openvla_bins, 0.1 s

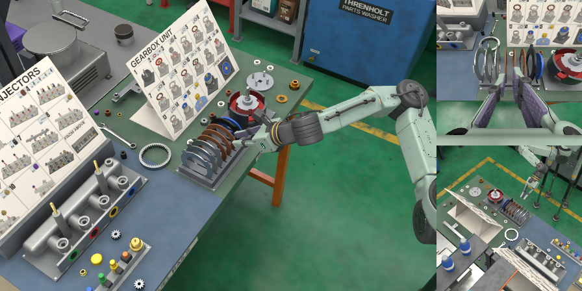R 64 -14 1313, -63 10 77, 54 -65 54, 14. Base. Camera 1143, -1 -64 -77

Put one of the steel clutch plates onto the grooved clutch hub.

120 133 128 128 127 129 29 128 128 128
